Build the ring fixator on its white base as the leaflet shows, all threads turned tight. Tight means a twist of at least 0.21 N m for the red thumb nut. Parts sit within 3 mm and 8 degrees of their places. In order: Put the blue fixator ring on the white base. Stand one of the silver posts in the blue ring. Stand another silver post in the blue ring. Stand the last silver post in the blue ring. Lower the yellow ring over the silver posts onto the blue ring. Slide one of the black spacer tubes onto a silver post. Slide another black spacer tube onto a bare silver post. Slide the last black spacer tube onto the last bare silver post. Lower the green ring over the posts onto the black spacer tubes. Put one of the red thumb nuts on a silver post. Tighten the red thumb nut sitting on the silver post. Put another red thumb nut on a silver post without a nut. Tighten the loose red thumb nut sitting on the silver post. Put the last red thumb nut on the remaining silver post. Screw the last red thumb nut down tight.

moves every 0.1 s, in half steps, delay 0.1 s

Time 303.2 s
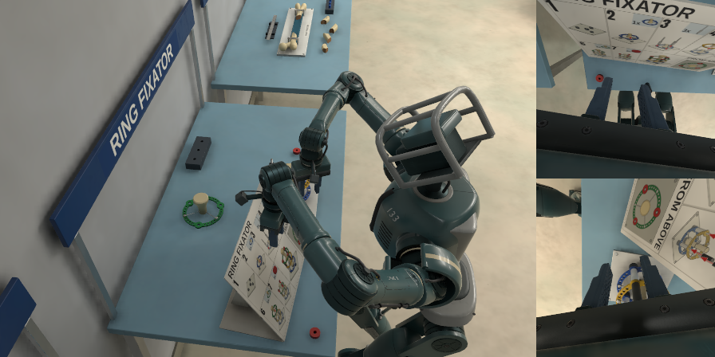C544 R528766506500600501404500473039e556709575 L499735443500600499534501594036e532691377

R532536399e442486429
R528536397
R524536396
R520538397
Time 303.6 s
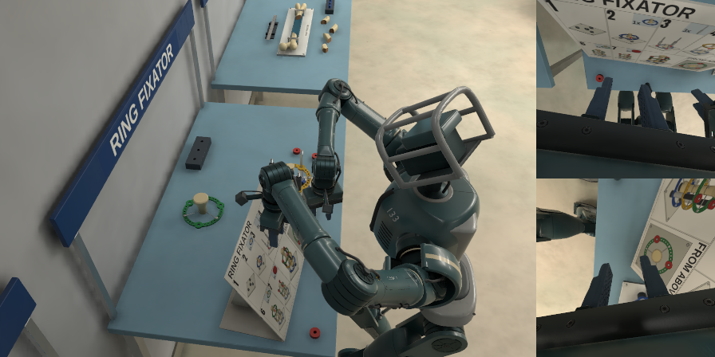C544 R534774484500600501404500473039e543707557 L499735443500600499534501594036e532691377

R520540399
R519546405
R515548416
R509544443
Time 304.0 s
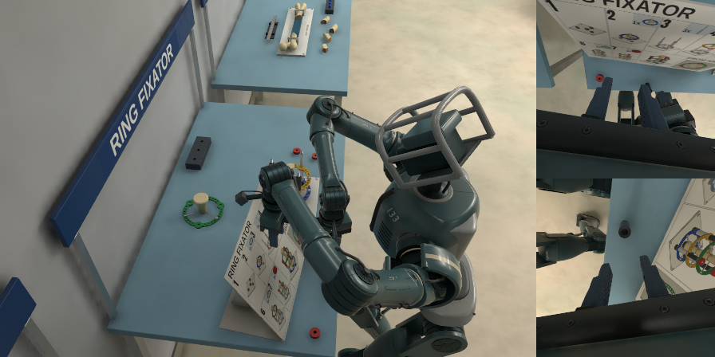C544 R539785462501600501404501473039e534710536 L499735443500600499534501594036e533691377

R504534471e492506465
R502520490e497502487
R502506499498500501500
hold
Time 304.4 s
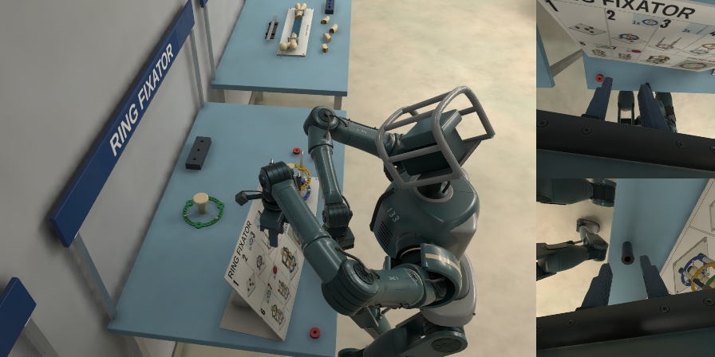C544 R539788460500600500404500473039e533711532 L499735443500600499534501594036e533691377

hold
R496512501
R494526502
R494546502
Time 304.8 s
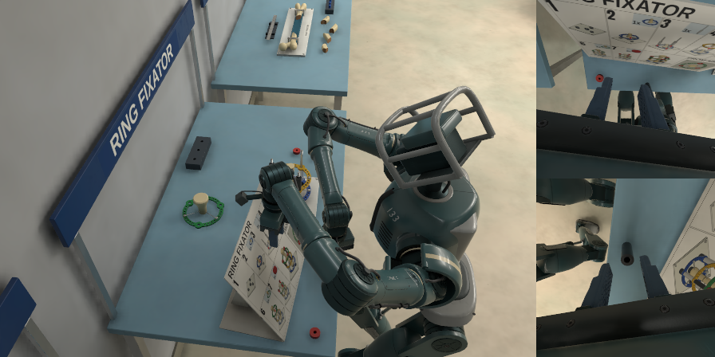C544 R539791460500600500404500473039e532713532 L499735443500600499534501594036e532691377

R496556501500500500491
R498550501
R500532500
R500514500
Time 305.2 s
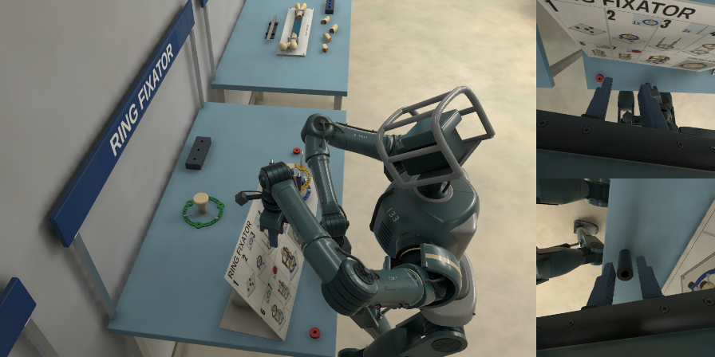C544 R538801460500600500404500473030e530718530 L499735443500600499534501594036e532691377

hold
hold
R500500500500500500470
hold
hold
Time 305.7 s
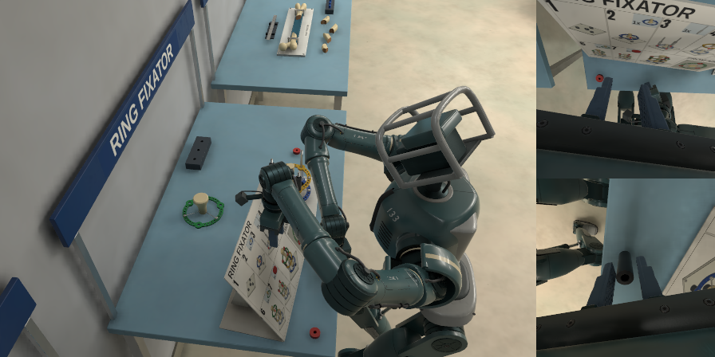C544 R538801460500600500404500474021e530718530 L499735443500600499534501594036e532691377

hold
hold
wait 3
R500484503
R499468508
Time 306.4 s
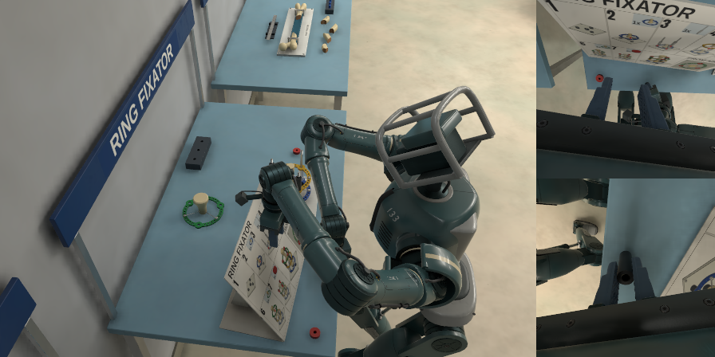C544 R538800461500600500404500473019e530718530 L499735443500600499534501594036e532691377

R496450529
R491438555
R489436577
R487442590
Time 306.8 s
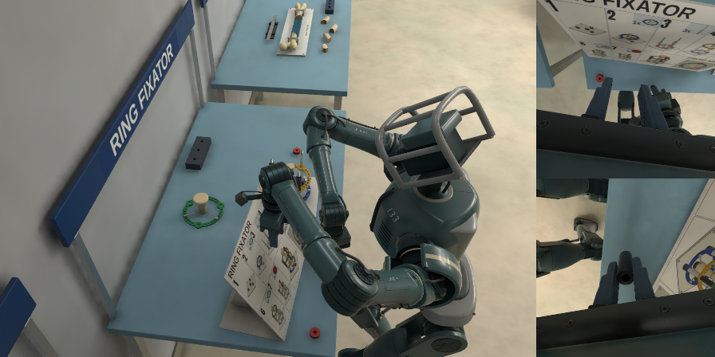C544 R536788471500600499404500473019e535712543 L499735443500600499534501594036e532691377

R485446597e551478601
R485450599e559482597
R486452601
R485452599502502499500
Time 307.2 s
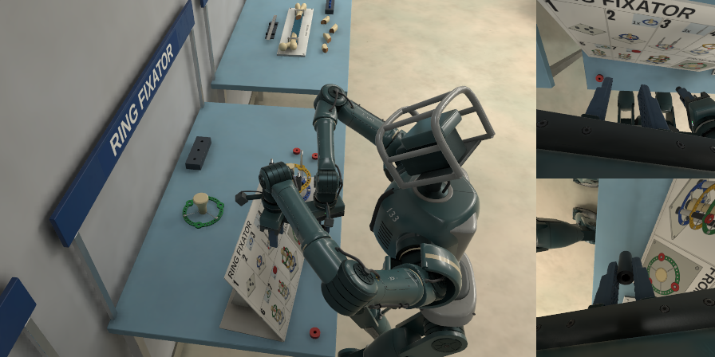C544 R533777492500600499404499473019e547709565 L499735443500600500534500594036e533691377

R485452599
R485452599502500499500
R486452601
R484454602e572510554
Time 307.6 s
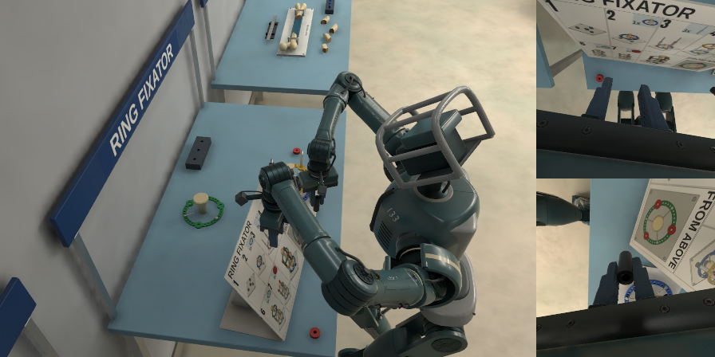C544 R530768510500600499404500474019e563711581 L499735443500600500534500594036e532691377

R483454601e567510545
R483452601e561512538
R483452601e553514531
R485454599e548512525
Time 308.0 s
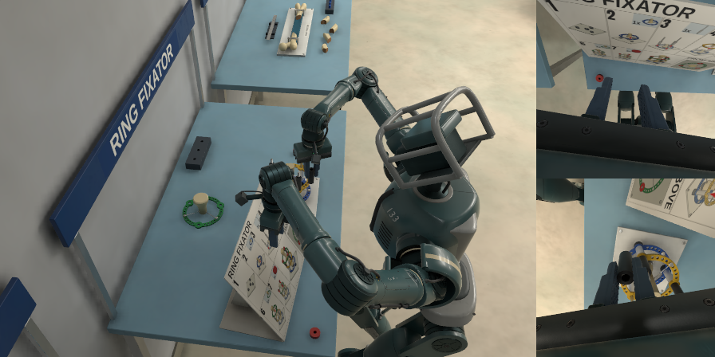C544 R527758532500600500404500474019e576714590 L499735443500600500534500594036e533691377

R484456602502500499500
R484458602
R485470594
R486484580
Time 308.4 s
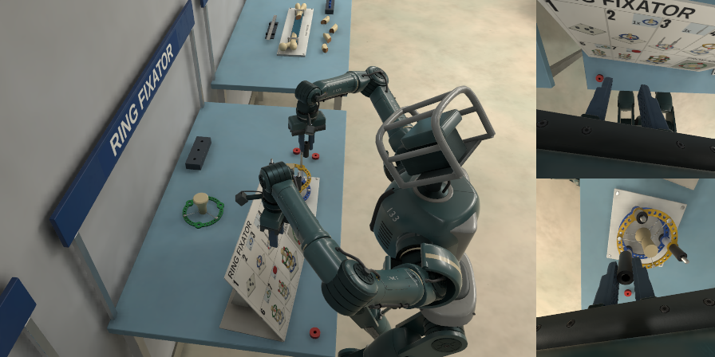C544 R524749553500600500404500474019e584717594 L499735443500600499534501594036e532691377

R490500556
R493510529
R498510510
hold
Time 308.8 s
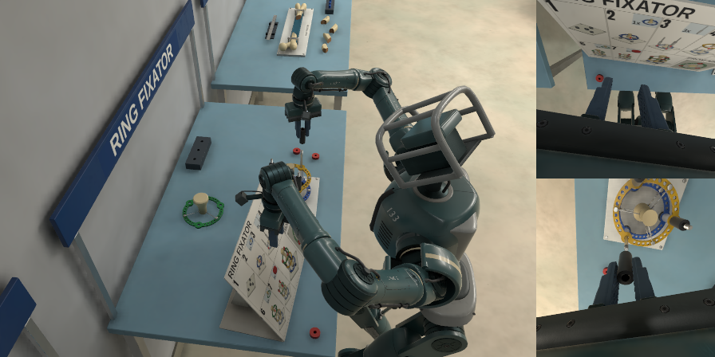C544 R522749564501600500404501474019e586719595 L499735443500600499534501594036e532691377

hold
hold
R499514498
R497528500
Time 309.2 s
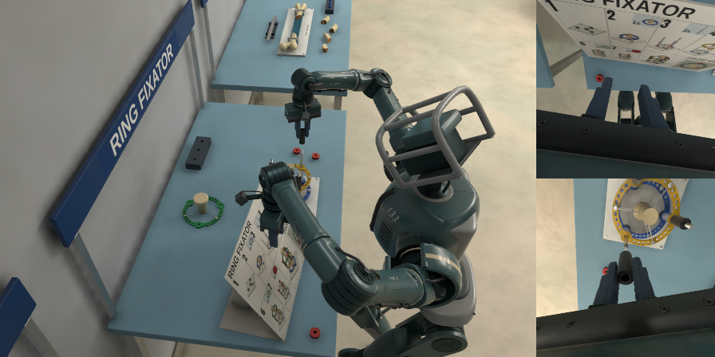C544 R522750563500600500404500474019e586719595 L499735443500600499534501594036e532691377

R498538501
R500542500
R501540502e508508504
R500536500
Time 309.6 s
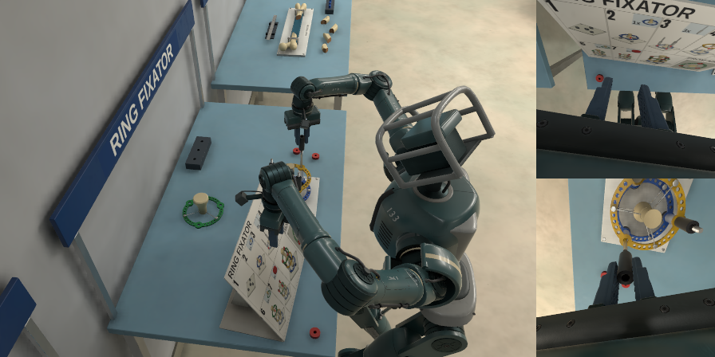C544 R522759564501600500404501474019e587722596 L499735443500600499534501594036e532691377

R500532500
R500538500
R501544502
R501544502
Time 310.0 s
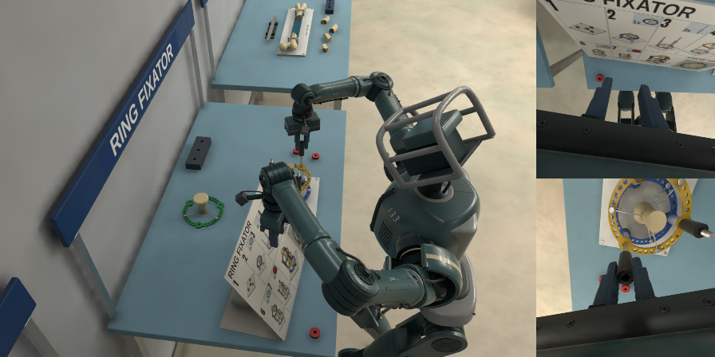C544 R522765564500600500404500474019e588724596 L499735443500600499534501594036e532691377

R500542500
R500542500
R500544500
R500544500
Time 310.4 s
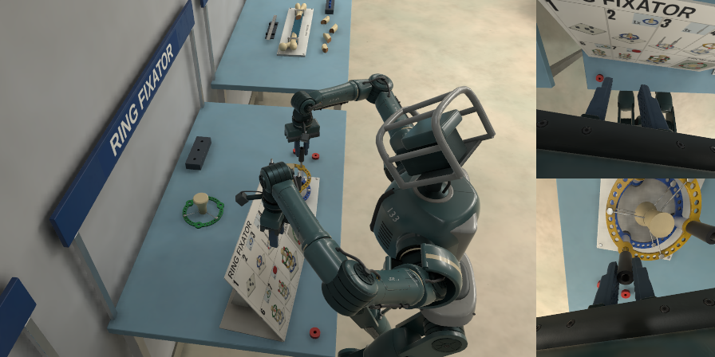C544 R522773563500600500404500474019e588726597 L499735443500600499534501594036e532691377

R501544502
R501544502
R500540500
R500534500
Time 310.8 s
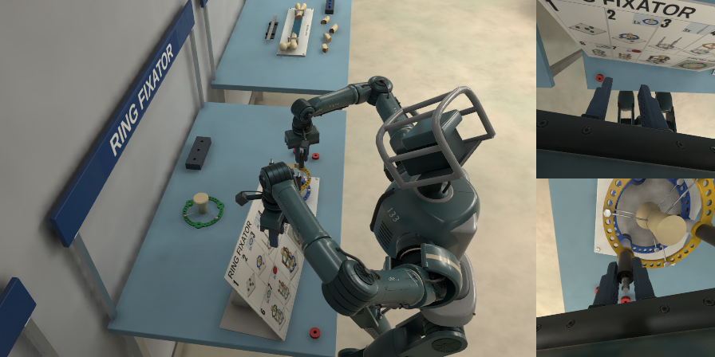C544 R522778564500600500404500474019e589728597 L499735443500600500534501594036e532691377

R500530500
hold
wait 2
R498512501
R498504501499500498517
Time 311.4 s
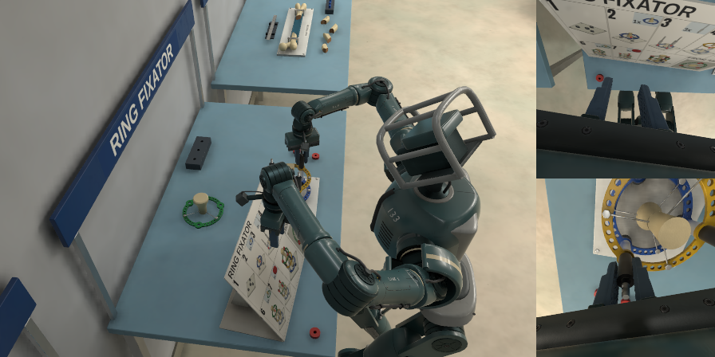C544 R522779563500600500404500474019e589728597 L499735442500600500534501594036e532691377

hold
R500502500
hold
R500496500
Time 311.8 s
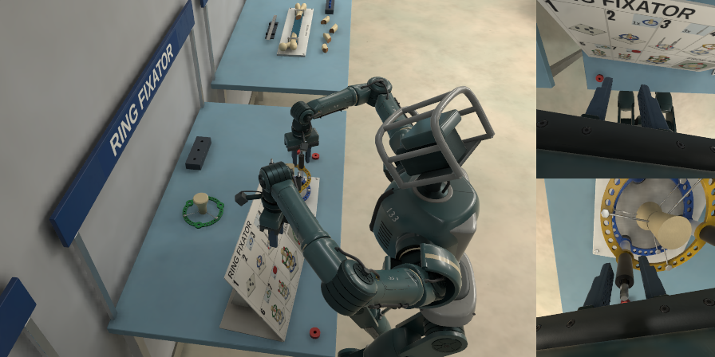C544 R522780563500600500404500474036e589729598 L499735443500600499534501594036e533691377

R500484500
R500468500
R497440500e496476495
R493416498499506498500e488468492
